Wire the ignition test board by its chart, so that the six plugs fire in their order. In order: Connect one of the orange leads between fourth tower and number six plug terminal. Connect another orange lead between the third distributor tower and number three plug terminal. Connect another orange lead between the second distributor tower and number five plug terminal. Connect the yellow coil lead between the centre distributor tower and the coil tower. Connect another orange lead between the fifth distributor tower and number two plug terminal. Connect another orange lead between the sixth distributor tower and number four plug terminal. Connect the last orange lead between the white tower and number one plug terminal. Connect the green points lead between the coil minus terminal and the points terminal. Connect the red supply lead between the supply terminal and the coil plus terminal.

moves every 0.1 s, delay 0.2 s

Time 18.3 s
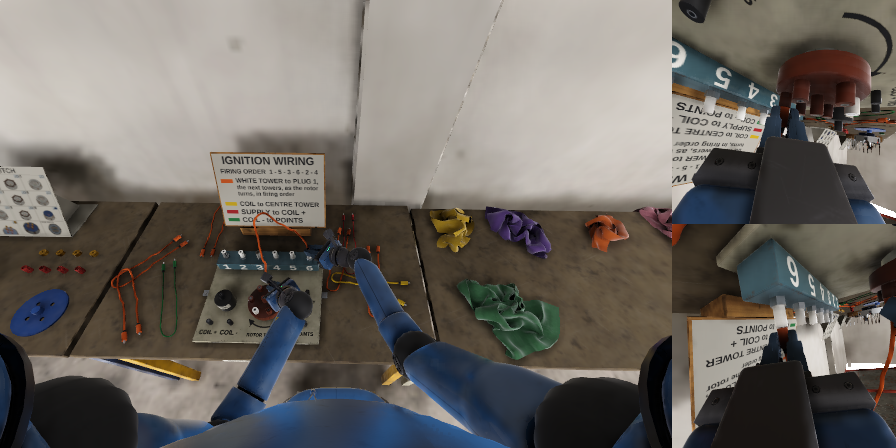C552 R474702377425548545449500414013e542648278 L445708344449568553428500431013e444655240 E500552

R500501499
hold
hold
hold
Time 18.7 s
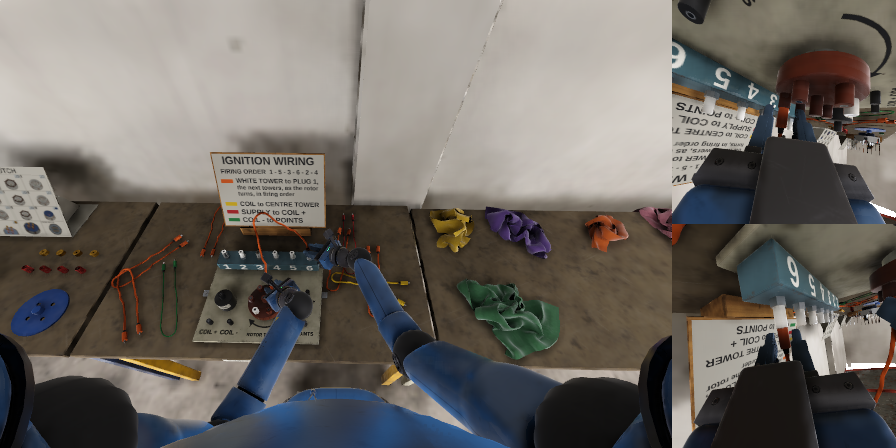C552 R474702377425548545449500414023e542648279 L445708344449567553428500431030e444655240 E500552

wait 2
R504496497 L508488492
R509492494 L516475483
R513490492 L521465478
R514490491 L522458478
